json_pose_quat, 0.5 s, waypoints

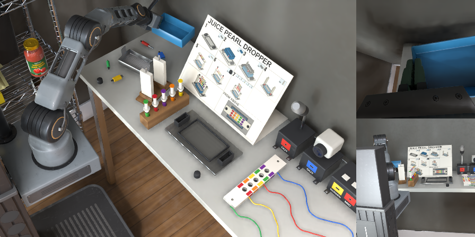R 690 333 118, 72 25 -65, 33 -94 0, 3. Base. Camera -122 -1059 1471, 34 52 -78, 84 -55 0
{"arm": {"position": [0.690, 0.333, 0.118], "rotation": [0.071, -0.895, -0.154, -0.413], "gripper": 0.003}, "base": [0.000, 0.000, 0.000]}

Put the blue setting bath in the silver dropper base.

{"arm": {"position": [0.625, 0.283, 0.198], "rotation": [0.087, -0.880, -0.179, -0.432], "gripper": 0.000}}
